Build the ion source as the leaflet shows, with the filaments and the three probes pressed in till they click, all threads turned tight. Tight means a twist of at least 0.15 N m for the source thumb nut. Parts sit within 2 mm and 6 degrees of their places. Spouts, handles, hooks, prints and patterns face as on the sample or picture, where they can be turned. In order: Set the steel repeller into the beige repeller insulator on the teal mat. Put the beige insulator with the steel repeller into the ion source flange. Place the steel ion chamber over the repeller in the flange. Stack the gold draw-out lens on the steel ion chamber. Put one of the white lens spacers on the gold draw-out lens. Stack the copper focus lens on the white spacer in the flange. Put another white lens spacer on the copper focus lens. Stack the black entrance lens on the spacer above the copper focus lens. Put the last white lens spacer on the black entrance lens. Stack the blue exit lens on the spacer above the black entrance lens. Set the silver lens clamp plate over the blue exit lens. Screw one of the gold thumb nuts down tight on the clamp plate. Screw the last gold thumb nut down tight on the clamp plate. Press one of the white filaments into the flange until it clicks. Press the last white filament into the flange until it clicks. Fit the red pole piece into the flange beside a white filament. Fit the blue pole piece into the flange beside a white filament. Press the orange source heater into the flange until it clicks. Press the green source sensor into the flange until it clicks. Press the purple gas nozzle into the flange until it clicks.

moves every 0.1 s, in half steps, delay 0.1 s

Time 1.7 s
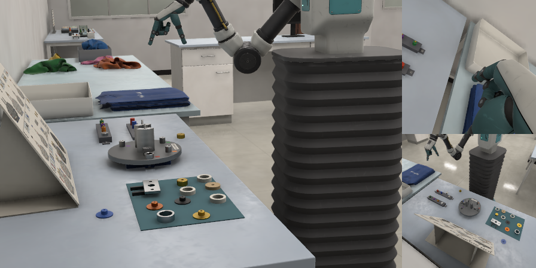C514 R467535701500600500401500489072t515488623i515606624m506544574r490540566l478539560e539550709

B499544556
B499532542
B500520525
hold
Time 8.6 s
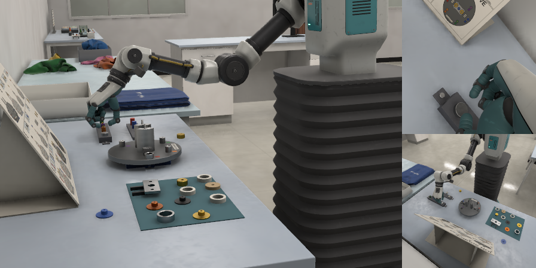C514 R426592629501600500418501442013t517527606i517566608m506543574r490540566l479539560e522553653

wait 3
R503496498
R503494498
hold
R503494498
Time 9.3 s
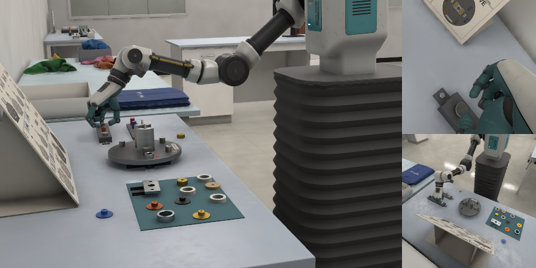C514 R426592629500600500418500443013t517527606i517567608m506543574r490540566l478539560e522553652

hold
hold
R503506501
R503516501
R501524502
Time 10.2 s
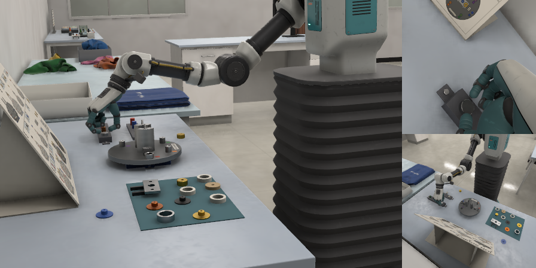C514 R425597629501600500418500443013t517527606i517567608m506543574r490540566l478539560e523553653

hold
hold
hold
Rt501505500i501495500
hold
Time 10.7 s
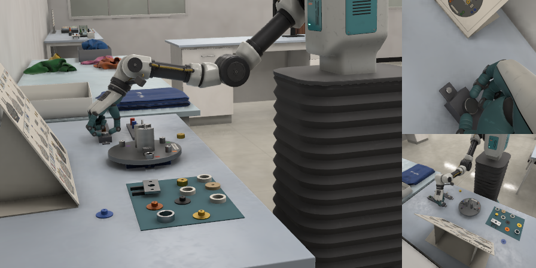C514 R426599629500600500418500443013t517527606i517567608m506543574r490540566l478539560e523554653

Ri501495500
Rt500499499i500499499
Rt500501498i500497498m500500499r500500499l500500499
Rt500504498i500495498m500500497r500500497l501500497
Ri501495498m500500497
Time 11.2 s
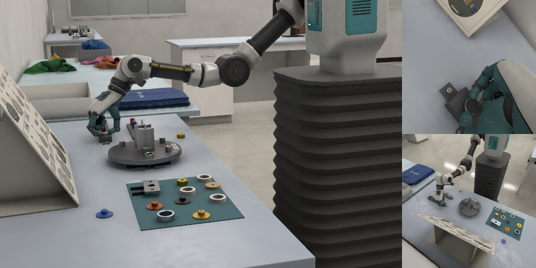C514 R426599629501600500418500443009t517529606i518563607m506543574r490540566l478539560e523554653

Rt500506498i501494498m500500497r500500497l501501497
Ri501493497m500500497r500500497l501501497
Rm500500497r500500497
R502494499t501504499i501495498m500500497r500500497l500500498
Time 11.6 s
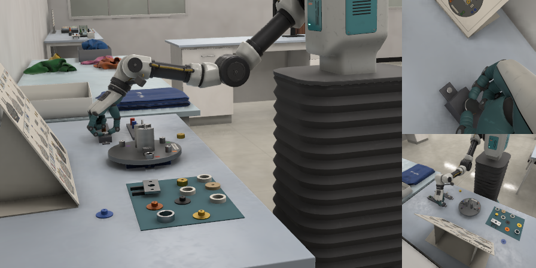C514 R426599629500600500418500443008t517530606i518563608m507544570r490540562l479540556e523554653

R502490499t500502499i500496499m500500497l500500498
R502486499m500501498r500501499l500501499
R502480499
R502476499i501496498r499502500
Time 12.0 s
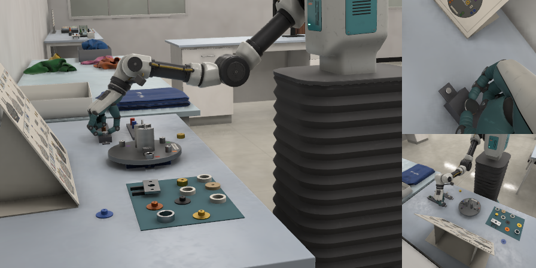C514 R426598629501600500418500443008t518530606i518563608m507544566r490540559l479540553e523553653

R502472499
R511468507m500500501
R528464523
R550468545
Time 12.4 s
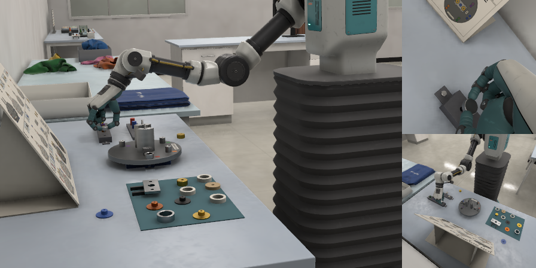C514 R426594629500600500418500443008t518530606i518563608m507544566r490542559l479541553e523554653

R570478563t500503499i501495498m500500499r500500499
R583486574t500504498m500500498r500501499l500500499
R588488578i501494497m500500498r500501498
R588488578t500505498m500500498r500501498l500501498
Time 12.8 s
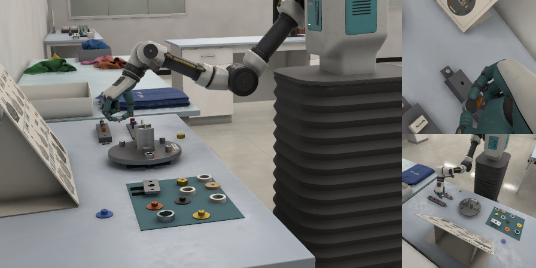C514 R437589640500600500418500443008t518530606i518563608m507544566r490542559l478541553e532563661

R588488578i501493497r500501498
R586490579
R586490579t500506497m500501499
R580490571
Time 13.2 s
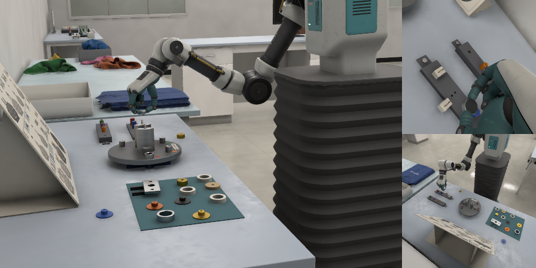C514 R454587655500600500418500443008t518530607i518563608m507544564r490543556l478542551e544572679

R568490560
R547492540
R523496519t501504498i501494497
Rt500502499i500496498
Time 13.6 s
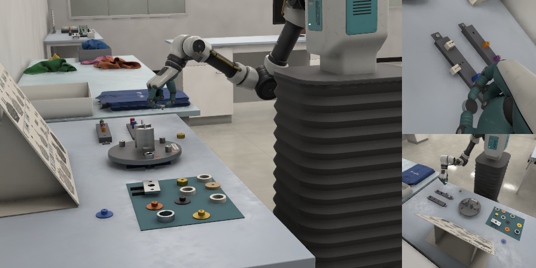C514 R467586667500600500418500443008t517531606i518563608m507545563r490543556l478542551e556571700

Rm500499502r500499501l501499501
Rr500499502l501499502
Rm500499503
R502496499
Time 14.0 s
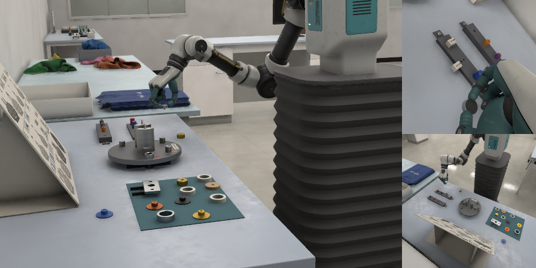C514 R468586668500600500418500443008t518530607i518563608m507545564r490542557l479541552e556570702

Rr500500501 B500502500
B500507500
B500514500
B500522500
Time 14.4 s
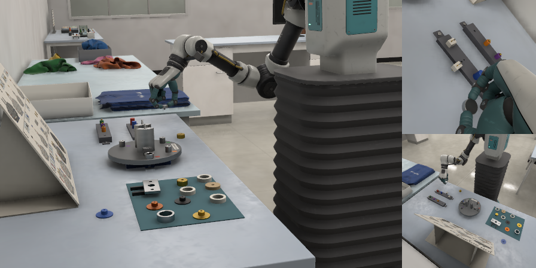C514 R468586668501600500418500443008t518530607i518563608m506544566r490542559l479541553e557570701

Rm500500499r500500499 B500529500
Ri501495498 B501536500
Rt500503498i501495497l500500499 B501543500
Rm500500499 B501549499
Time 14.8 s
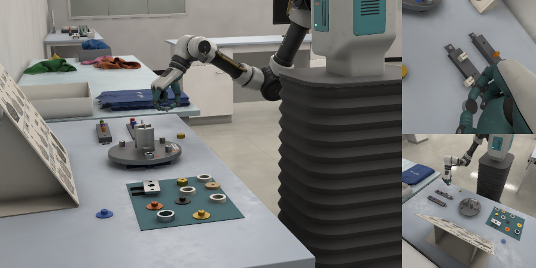C514 R471586656500600500418500443008t518530607i518563608m507544566r490542558l479541553e559570689

Rr500501499 B500554499
B500559500
B500564500
B501567500
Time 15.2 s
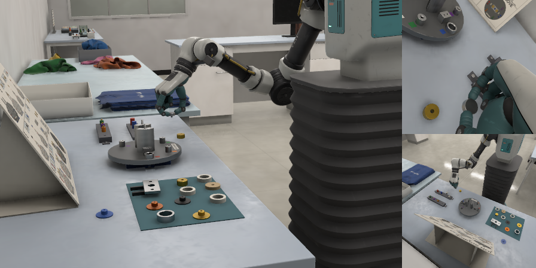C514 R477586635501600500418500443008t518530606i518563608m507544565r490543558l478541552e565570668

B501570499
B501572499
B501573499
B501573500
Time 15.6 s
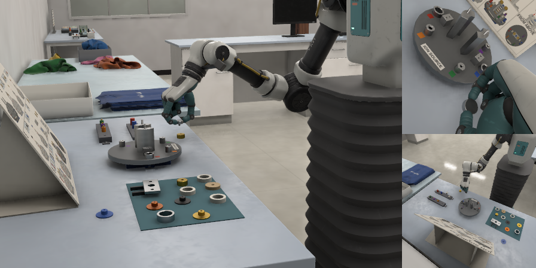C514 R484586606501600500418500443008t518530606i518563608m507544565r490543557l478541552e573570640

B501573500
B500573500
B500571499
B501568499
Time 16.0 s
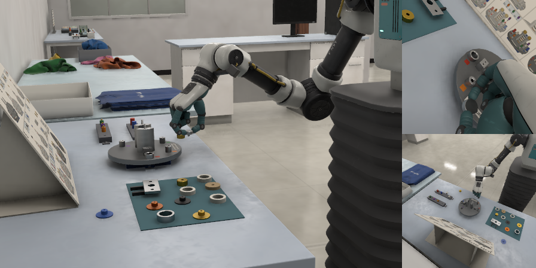C514 R492586576501600500418501443008t518530606i518563608m507544565r490543557l478541552e580570610

B501565499
B501561500
B500555500
B500551500
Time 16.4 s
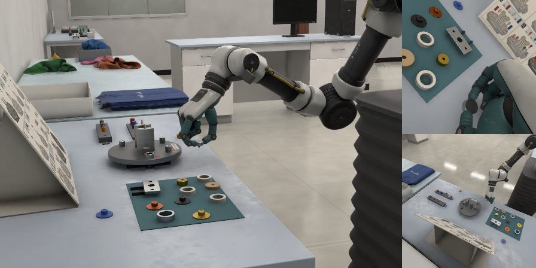C514 R498586552500600500418500443008t518530606i518563608m507544565r490543557l478541552e587570584

B500545500
B501539500
B501532500
B500524500
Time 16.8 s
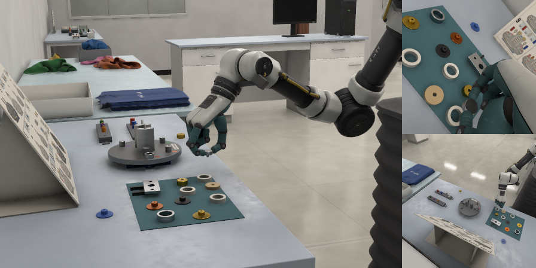C514 R503586532500600500418500443008t518530606i518563608m507544565r490543557l478541552e592570565

B500516500
B500509499
hold
hold
